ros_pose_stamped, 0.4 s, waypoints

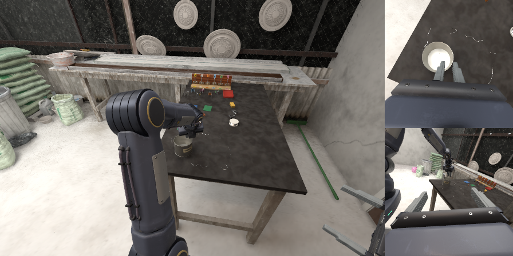R 439 -50 1058, 1 100 -7, 94 1 34, 110. L 474 528 934, 32 39 -86, 84 -54 7, 19. Camera 33 62 1473, 56 56 -61, 71 -70 0
right_pose: {position: {x: 0.4389, y: -0.0499, z: 1.0579}, orientation: {x: -0.425, y: -0.596, z: -0.561, w: 0.387}}
right_gripper: {position: 0.1100}
left_pose: {position: {x: 0.4743, y: 0.5280, z: 0.9343}, orientation: {x: -0.843, y: -0.470, z: -0.243, w: 0.096}}
left_gripper: {position: 0.0190}

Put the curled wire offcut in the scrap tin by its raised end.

right_pose: {position: {x: 0.4388, y: -0.0496, z: 1.0579}, orientation: {x: -0.424, y: -0.596, z: -0.561, w: 0.387}}
left_pose: {position: {x: 0.4848, y: 0.4915, z: 0.9209}, orientation: {x: -0.888, y: -0.333, z: -0.308, w: 0.075}}
left_gripper: {position: 0.0240}
